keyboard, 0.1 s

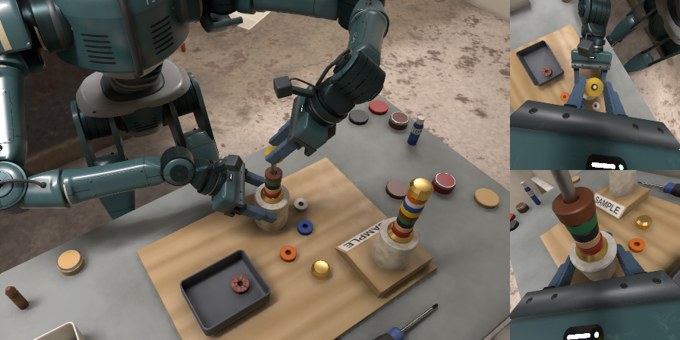R 33 715 543, 85 53 0, 0 -1 -100, 71. L 39 558 542, -56 83 9, 17 0 99, 33. Base. Camera 784, 0 75 66, 100 0 0

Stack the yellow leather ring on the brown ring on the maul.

R> x10 L> f2 x32
